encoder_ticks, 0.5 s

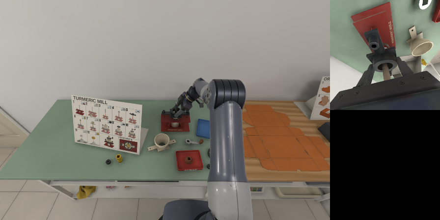R joints -4 62 54 35 69 74, 645 158 141, -5 53 -85, -99 -10 0, 64. Torso joints 573. Base. Camera 23 162 781, 70 7 -71, 11 -99 0
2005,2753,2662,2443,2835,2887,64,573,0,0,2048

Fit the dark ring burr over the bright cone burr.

2005,2770,2663,2446,2820,2876,50,573,0,0,2048
